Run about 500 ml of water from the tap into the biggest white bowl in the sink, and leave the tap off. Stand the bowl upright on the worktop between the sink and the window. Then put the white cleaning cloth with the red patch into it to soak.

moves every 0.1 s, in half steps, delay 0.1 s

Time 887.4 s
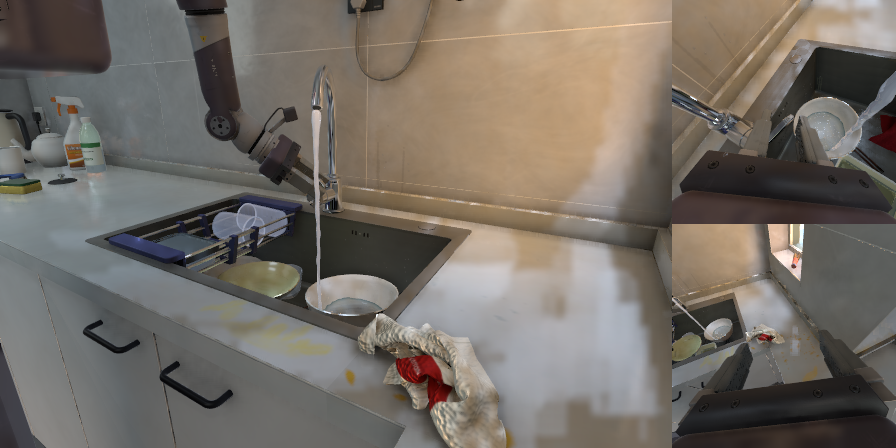C519 R491485274572550548560490420094e423393257 L499546449579561508483533407035e450445422

hold
hold
hold
hold
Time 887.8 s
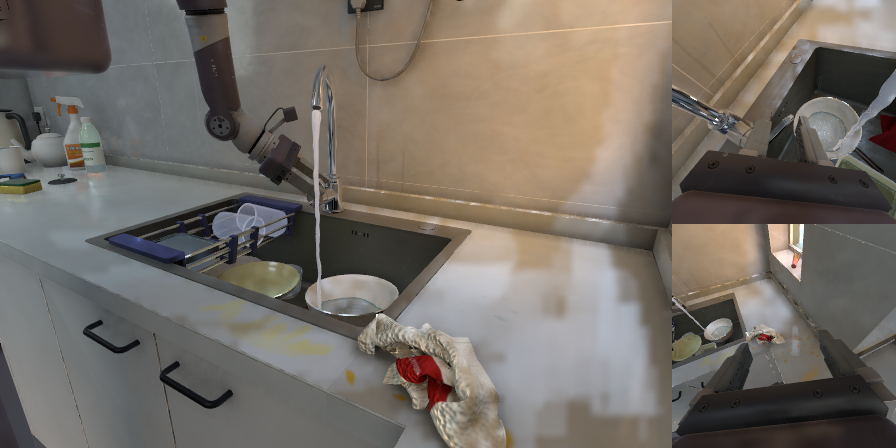C519 R491485274572550548560490420094e423393257 L499546449579561508483533407035e450445422

hold
hold
hold
hold
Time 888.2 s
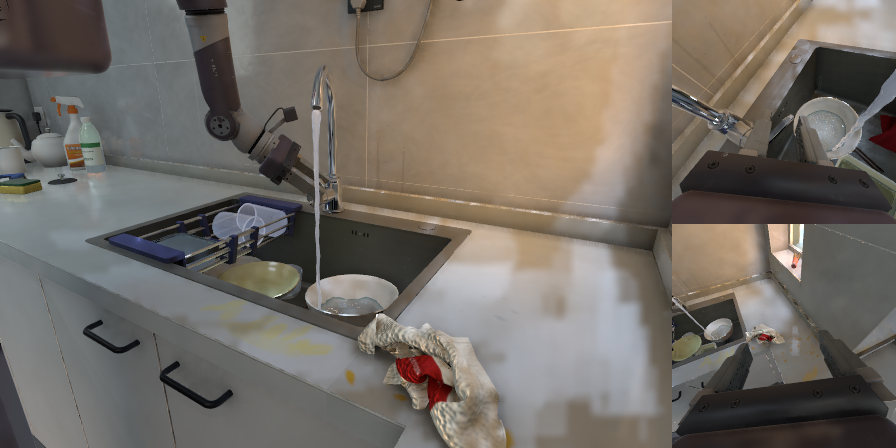C519 R491485274572550548560490420094e423393257 L499546449579561508483533407035e450445422

hold
hold
hold
hold
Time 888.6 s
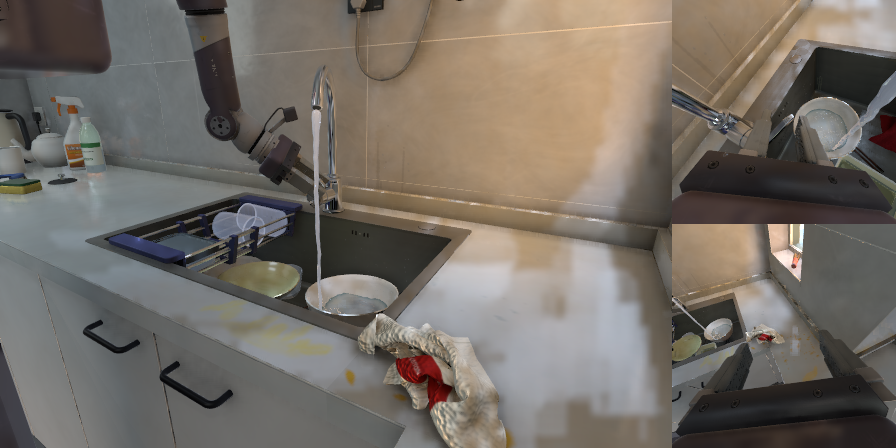C519 R491485274572550548560490420094e423393257 L499546449579561508483533407035e450445422

hold
hold
hold
hold
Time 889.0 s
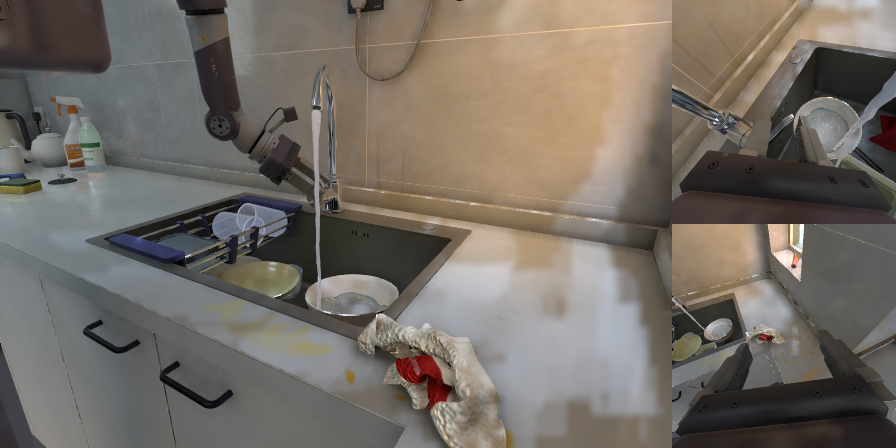C519 R491485274572550548560490420094e423393257 L499546449579561508483533407035e450445422

hold
hold
hold
hold
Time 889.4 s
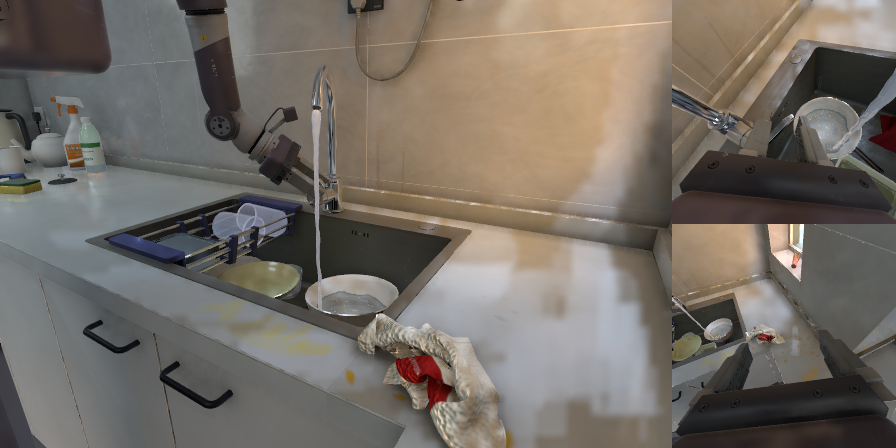C519 R491485274572550548560490420094e423393257 L499546449579561508483533407035e450445422

L504498499
L514494504
L520490513
L524488518
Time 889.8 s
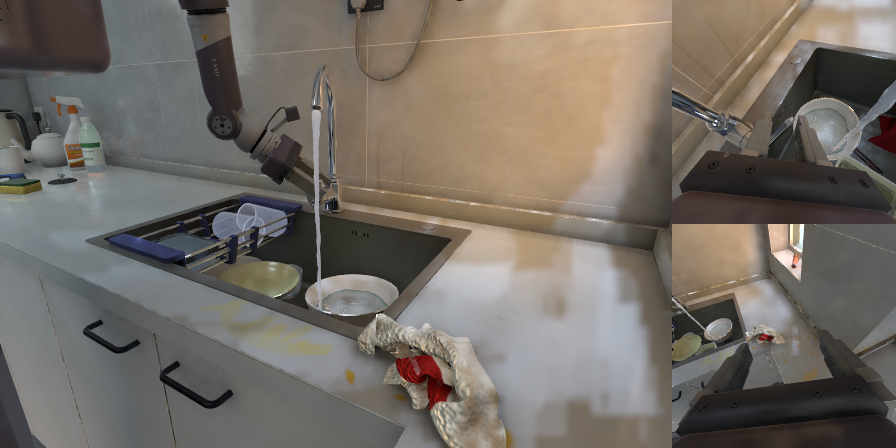C519 R491485274572549548560490420094e423393257 L501546450579562507483532407034e452445422

L527490522
L524492526
L520492525
L517492519
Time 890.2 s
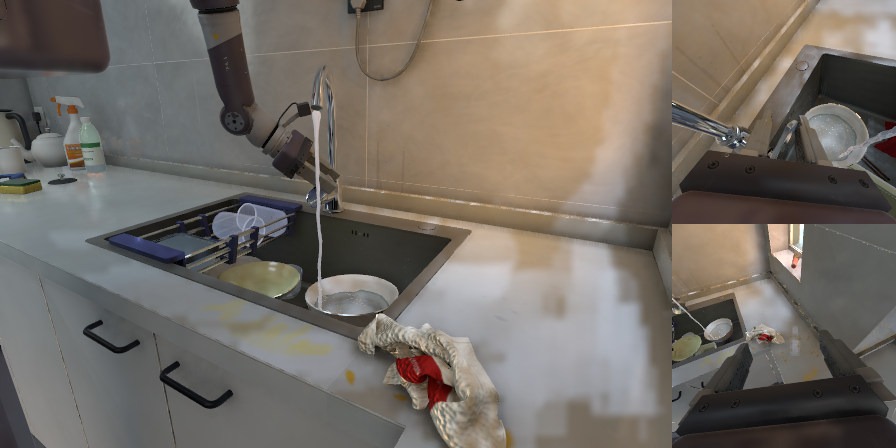C519 R491485274572550548560490420094e423393257 L507544454578562507483532407034e455445423

L510494512
hold
hold
hold
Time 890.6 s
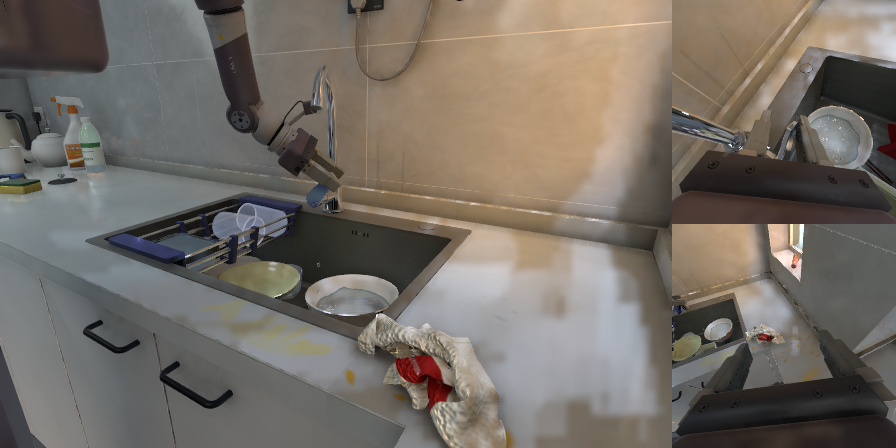C519 R491485274572549548560490420094e423393257 L508544455578562506483531407036e456446423

hold
L491488505502498498520
L474478500
L447470488502500500500
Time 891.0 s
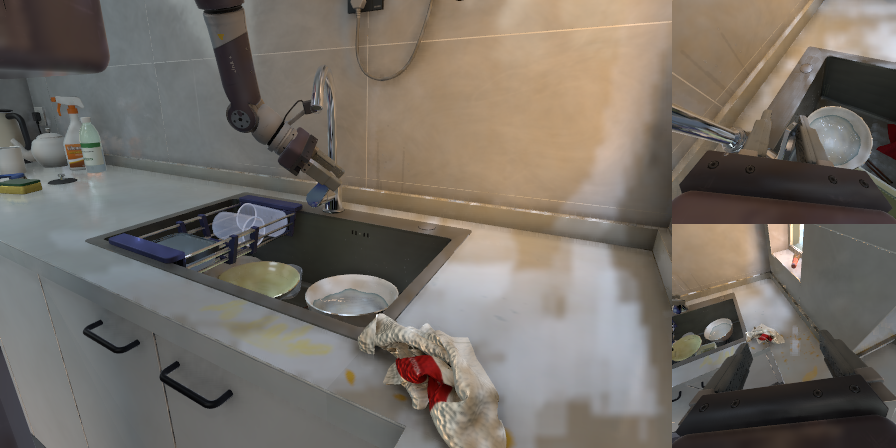C519 R491485274572550548560490420094e423393257 L507542456578562507483532407055e454443423

L425466474502502502500
L410474464505504507500
L408492455508508511478
L426520442511512518500
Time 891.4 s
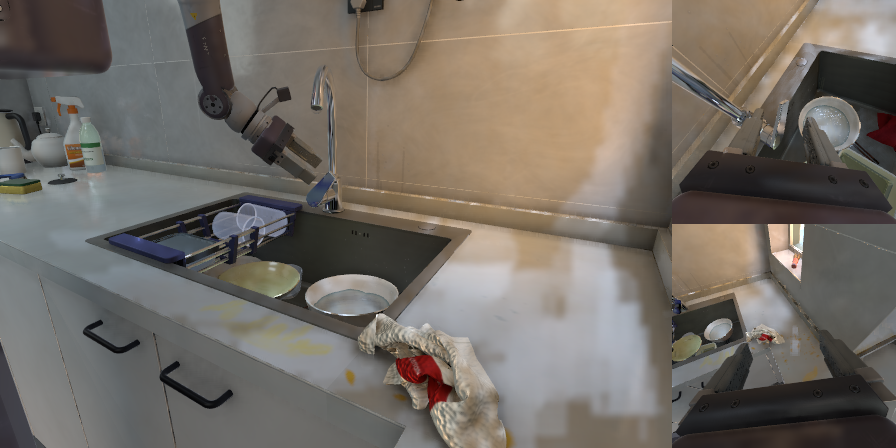C519 R491485274572549548560490420094e423393257 L491537451576564508481534408056e443434421

L452546430513514522500
L483564427514514526500
L507574426516514527500
L519576428516514525500
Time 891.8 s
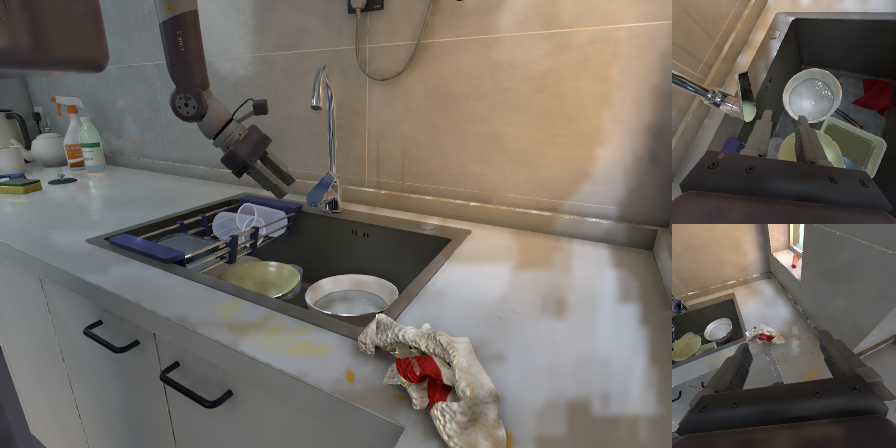C519 R491485274572550548560490420094e423393257 L483547437565575508466539414034e445437417

L523576431514512524500
L523574433514512524500
L523574433514512524500
L524576435515512523500
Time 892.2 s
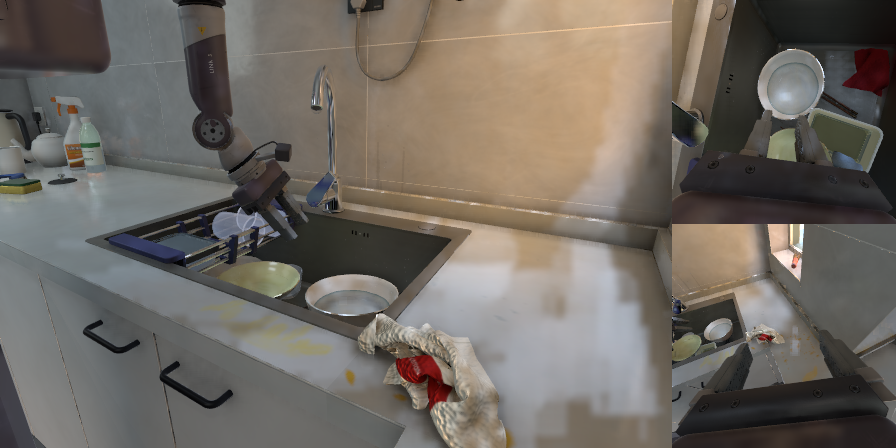C519 R491485274572550548560490420094e423393257 L488565422552585511451540423034e457448408

L523578441515512523500e561562445
Re502498500 L519580454515512521500e554568450
L515580470513510518500
L508560487510506514500
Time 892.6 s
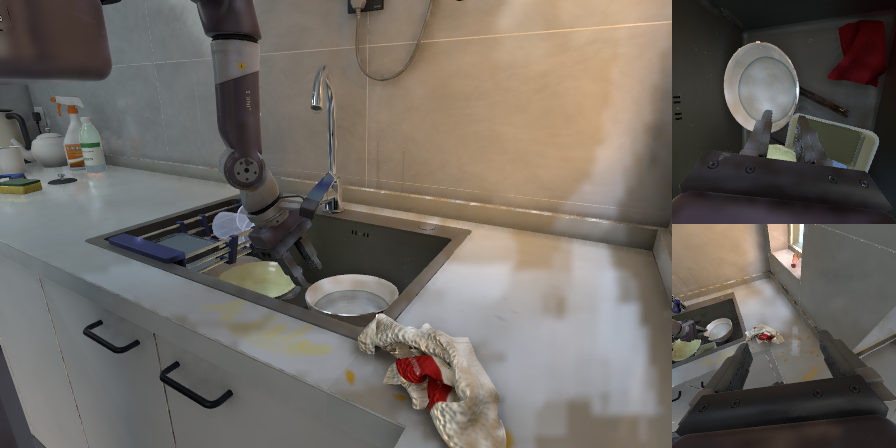C519 R491485274572550548560490420094e423393257 L493582411538591516437539432034e469463397

L503540496505504509500
L500518502
hold
hold
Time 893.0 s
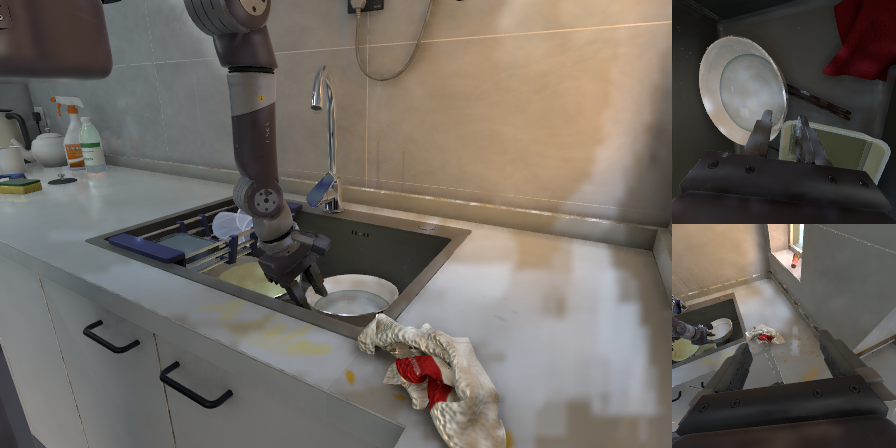C519 R491485274572550548560490420094e424393257 L493590410534592518433537435034e470468395

hold
L504508499496498497494
L510522500492496497500
L516538504490494498500
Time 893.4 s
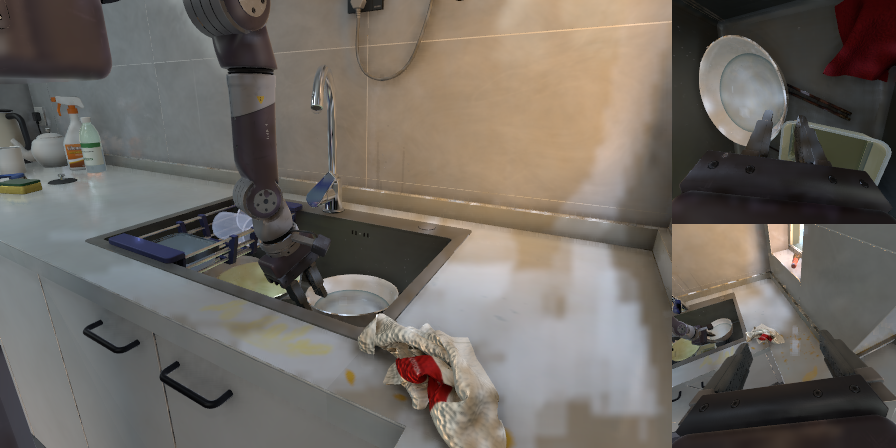C519 R491485274572550548560490420094e424393257 L494592410534592517434536434028e471470396

L519546507492496499500
L519550505
L517548505
L516540504
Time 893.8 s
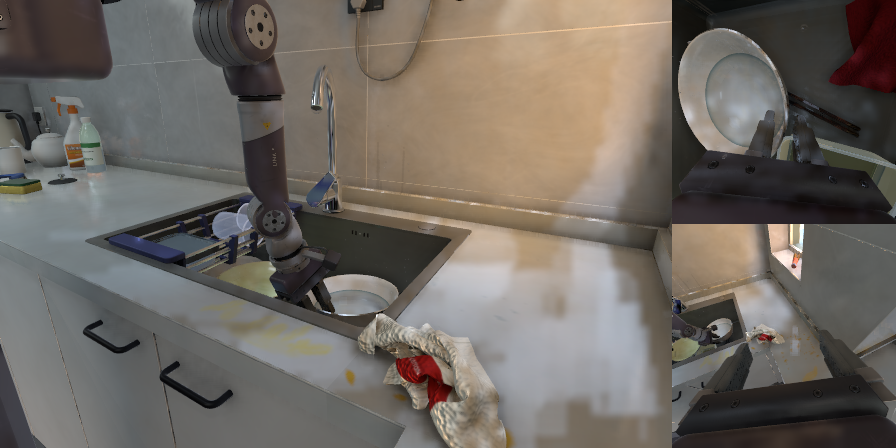C519 R491485274572550548560490420094e424393257 L498603412535593513436533431028e472482396

L512532504
L506516503
hold
L498498500
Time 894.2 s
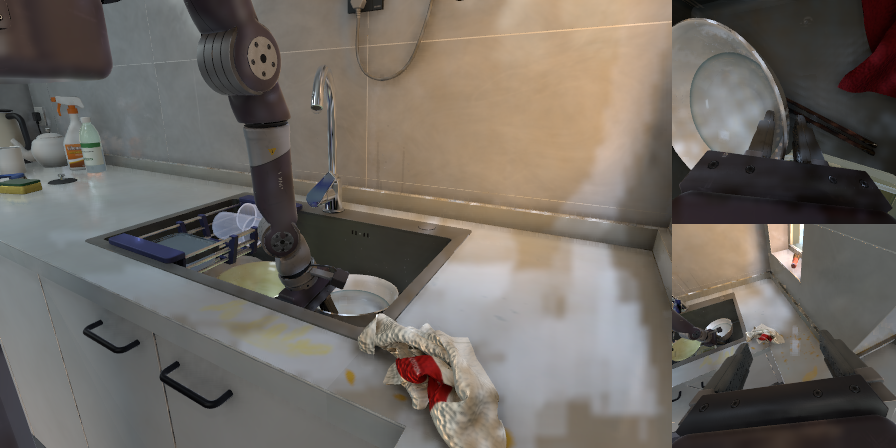C519 R491485274572550548560490420094e424393257 L501609413535593513436534431028e473487395

L498498498500500500472
hold
hold
hold
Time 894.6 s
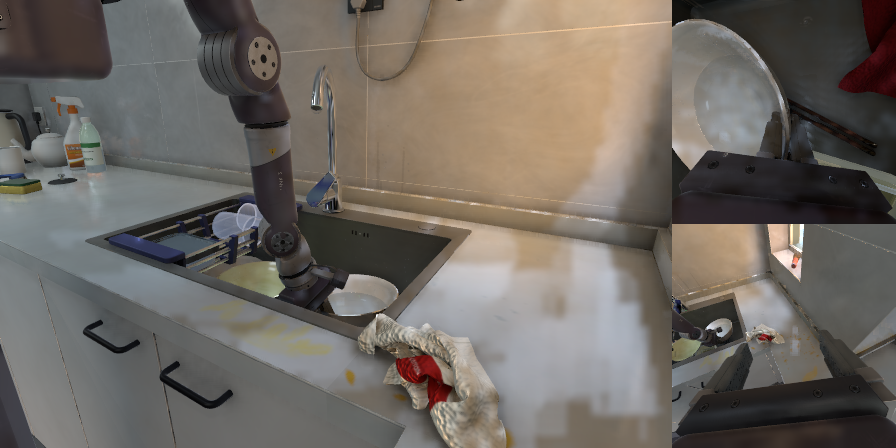C519 R491485274572550548560490420094e424393257 L501609412534593513436533431012e473487395

hold
hold
hold
L498490502502500498500
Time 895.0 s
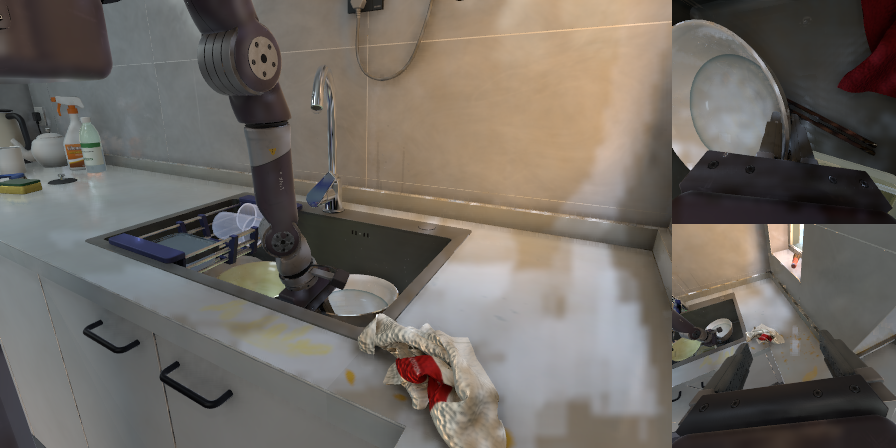C519 R491485274572550548560490420094e424393257 L501609412534593513436533431012e473487395

L498482502505504497500
L496466501509508493500
L494454501513510492500
L495446503518512491500
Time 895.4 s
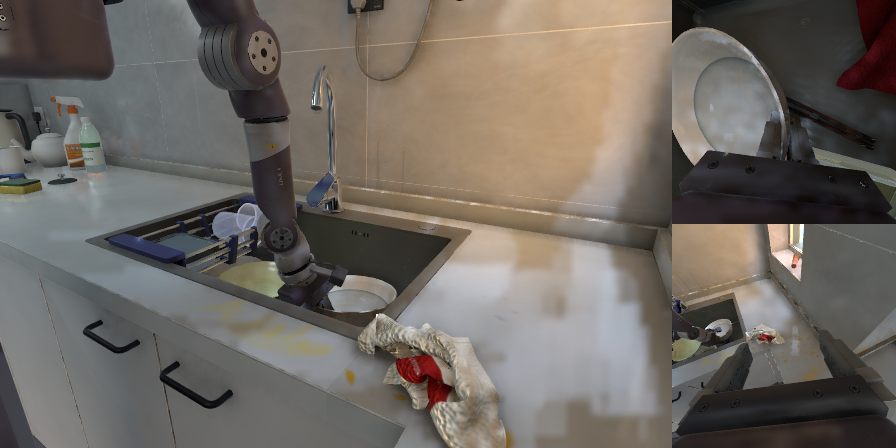C519 R492485274572550548560490420094e424393257 L500605412535593514433535434016e472482395

L495448503518514491500
L496454501513510492500
L498468502509506493500
L498482502
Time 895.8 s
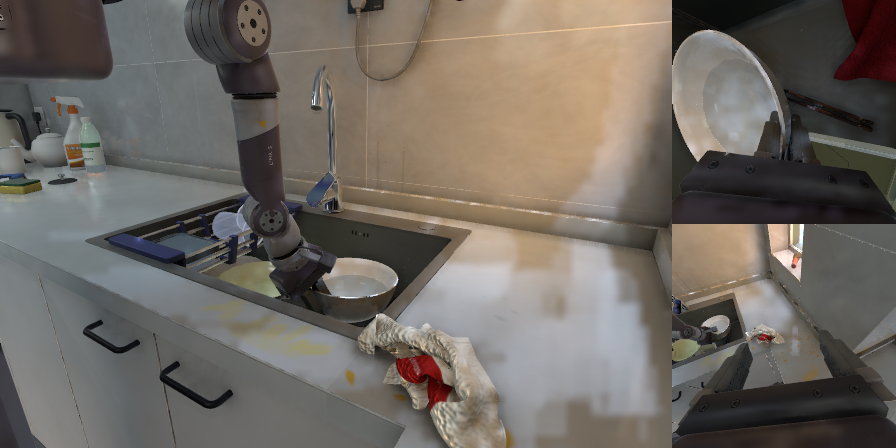C519 R491485274572550548560490420094e424393257 L499595412540590518430543443015e470475394

hold
hold
hold
L500492500505500495500
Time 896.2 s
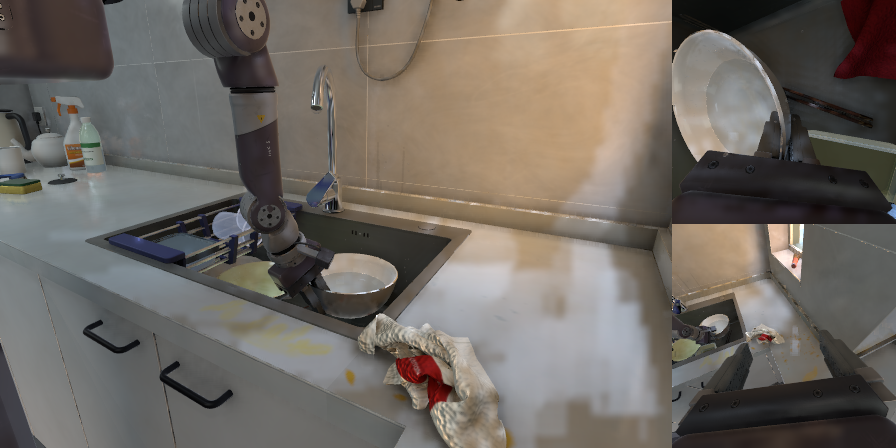C519 R491485274572550548560490420094e424393257 L499595413540590518429543444015e470474394

L500492500505500493500
L500490500
L500482500
L502470498505502495500
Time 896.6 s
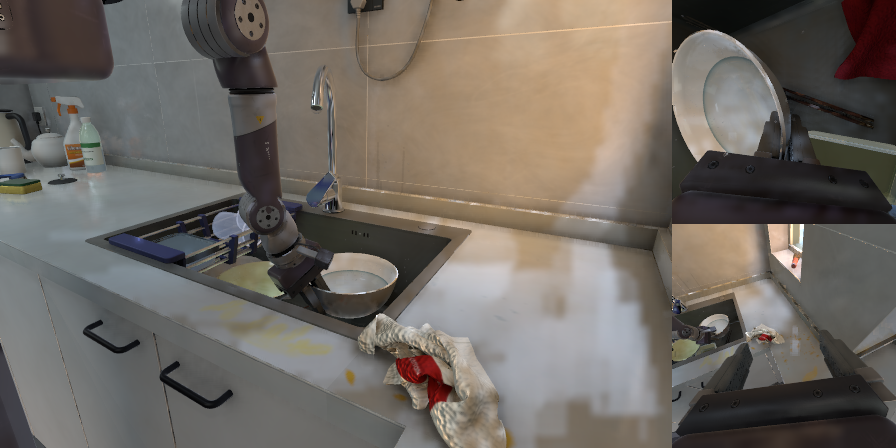C519 R491485274572550548560490420094e424393257 L499595413541589519430544444015e469474394

L505448495505504495500
L505428493
Re498500502 L509408493505504495500e512420504
L512398490505506495500
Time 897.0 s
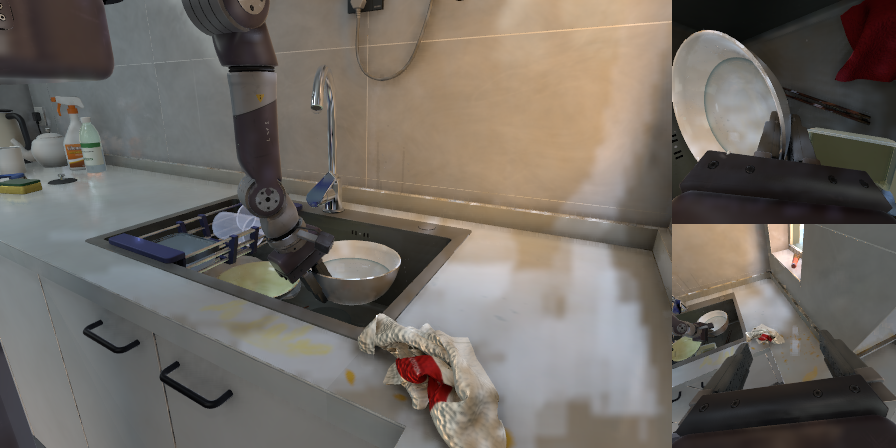C519 R491485274572550548560490420094e423393257 L500583411542589519429545446015e471460394

L513392492503508494500
L514394488503508496500
L527396484503508494500
L540404474503510494500
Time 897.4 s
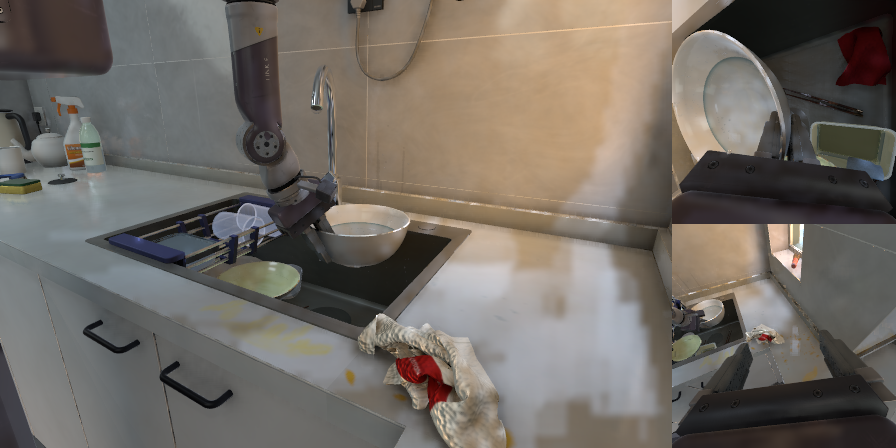C519 R491485274572550548560490420094e423393257 L503561409544588518427546450015e472439391

L560422465503512494500
L575442457503514494500
L589464451503516494500
L593480450503516494500
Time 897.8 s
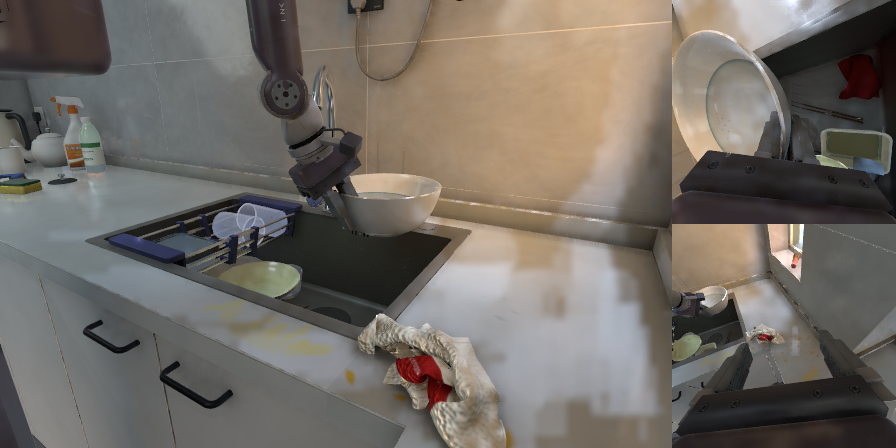C519 R491485274572550548560490420094e423393257 L517548401545588514422546457015e479429382

L593486448503516492500
L591486447503514492500
L591488449503514492500
L591488449503514492500
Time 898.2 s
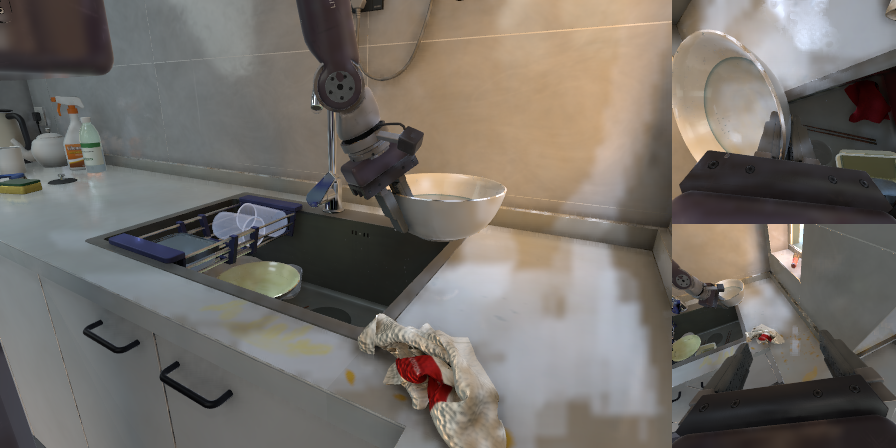C519 R492485274572550548560490420094e423393257 L537547391546589509418546466015e489431374

L586490453501514492500
L579494458501512492500
L559504469503510492500
L540514480
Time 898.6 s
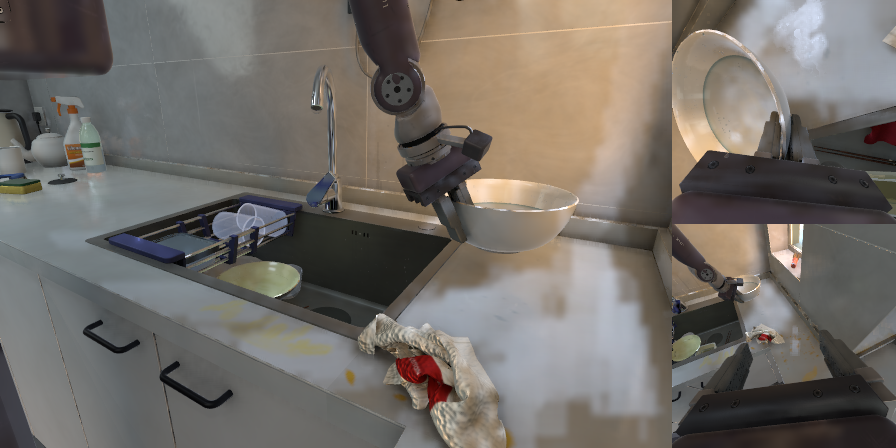C519 R492485274572550548560490420094e423393257 L555549381546589505415546474015e499436369

L520522491501504492500
L508524499
L502520502501500494500
L499512504
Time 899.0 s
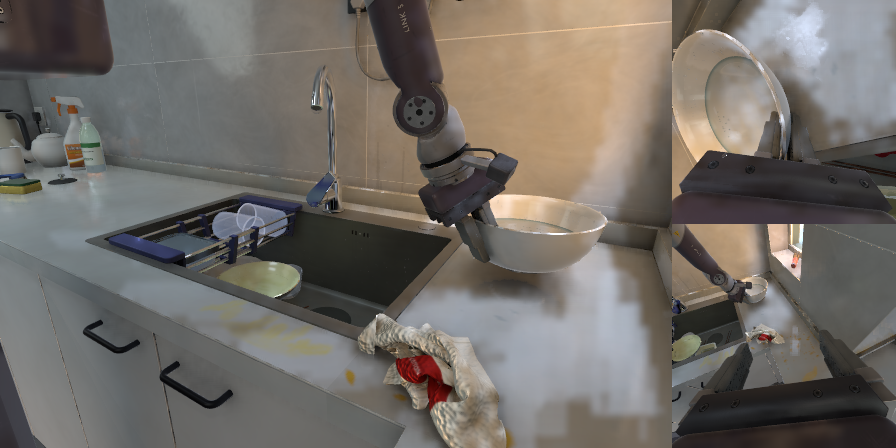C519 R492485274572550548560490420094e423393257 L558556379547588503415546476015e501443369

L500504502501500496500
L500502502
L500498502
L500498502500500498521
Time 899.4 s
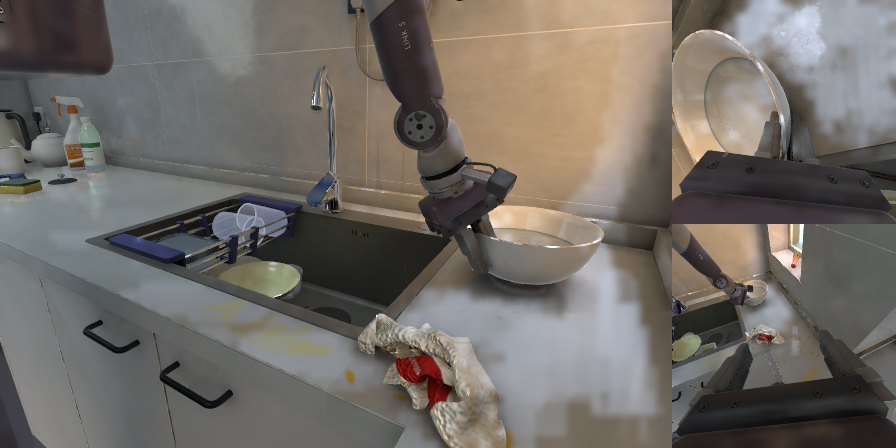C519 R492485274572550548560490420094e423393257 L558559379546589503414545475015e502445369

hold
hold
L496500501
R498498500
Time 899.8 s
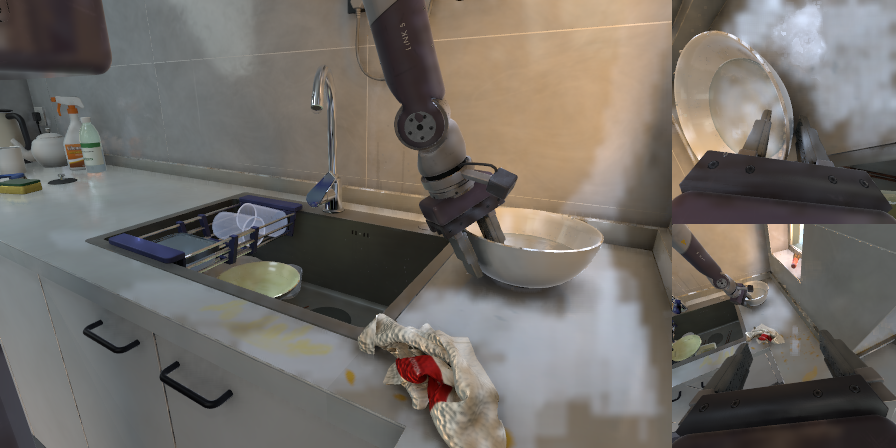C519 R491485274572549548560490420094e423393257 L559558379547588503415546475036e502445369

hold
hold
hold
hold
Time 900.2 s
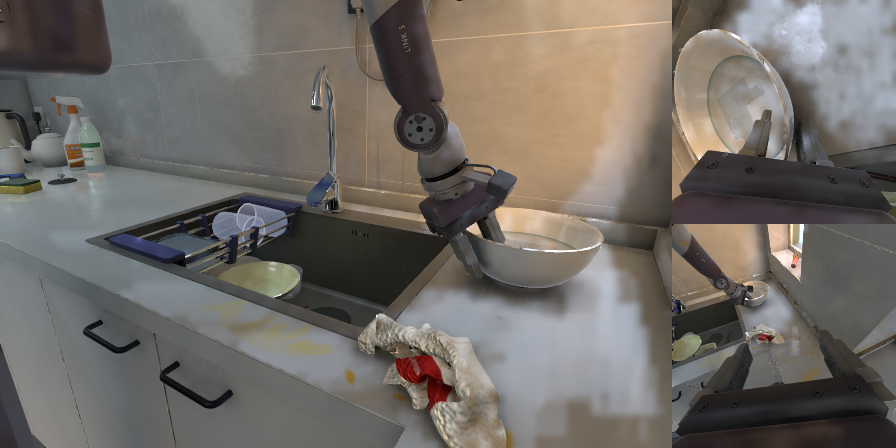C519 R491485274572550548560490420094e423393257 L559559379547588503415546475036e502445369

hold
hold
L496496499
hold
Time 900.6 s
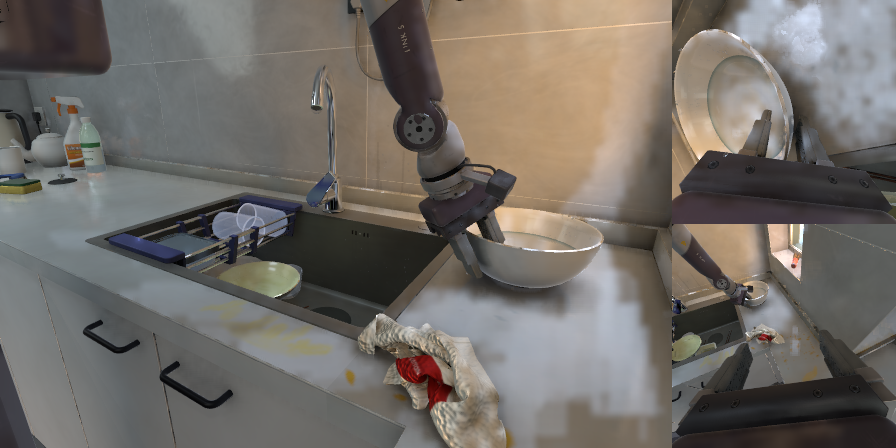C519 R491485274572550548560490420094e423393257 L559559379547588503415546475036e502445369

hold
hold
L490484498
L480466499
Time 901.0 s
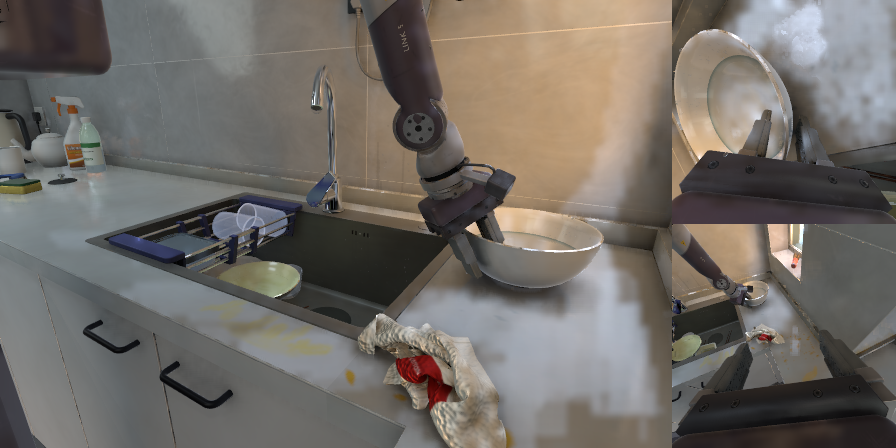C519 R491485274572550548560490420094e423393257 L558558379547588503415546475036e501444369

L466440497
L454420495498498500540
L446416485494496499540
L441426473486494500536
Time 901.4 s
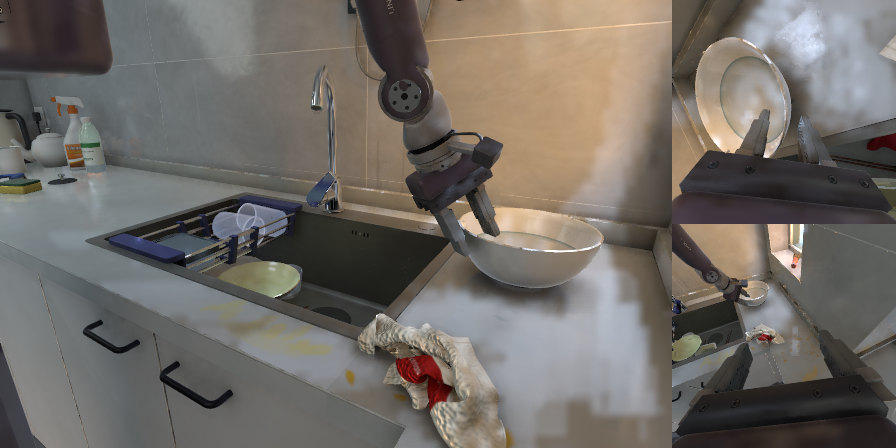C519 R491485274572550548560490420094e423393257 L551545378547588502415546474071e494428368

L448458456478488501500
L456488443469484501500
L461504437465484501500
L461508437465484501500
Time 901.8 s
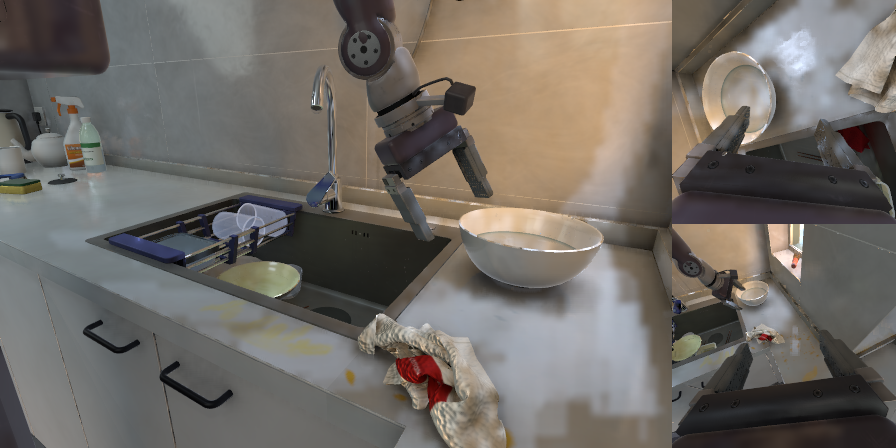C519 R491485274572550548560490420094e423393257 L541537369548587492419541458092e493421367

L461508437465482501500
L461508437466482499500
L461506437466482499500
L463506438466482499500
